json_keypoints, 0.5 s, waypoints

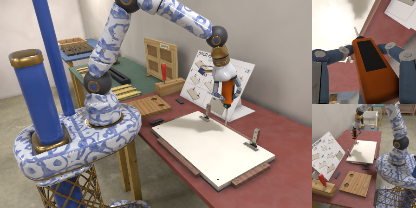R 498 -272 206, 28 -1 -96, 96 -6 28, 39, tips 0 -28 144, 27 17 145, -18 12 145. Base. Camera -160 -903 610, 42 80 -43, 87 -49 -8
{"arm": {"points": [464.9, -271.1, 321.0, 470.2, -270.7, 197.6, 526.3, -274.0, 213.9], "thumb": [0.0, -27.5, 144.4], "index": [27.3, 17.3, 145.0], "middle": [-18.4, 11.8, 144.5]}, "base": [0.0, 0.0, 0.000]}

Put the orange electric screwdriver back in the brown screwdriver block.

{"arm": {"points": [461.8, -89.2, 329.7, 473.7, -84.8, 208.4, 514.7, -74.7, 220.8], "thumb": [0.0, 1.9, 128.9], "index": [-9.7, -6.7, 121.0], "middle": [16.5, -8.0, 116.5]}, "base": [-0.2, 0.1, 0.000]}
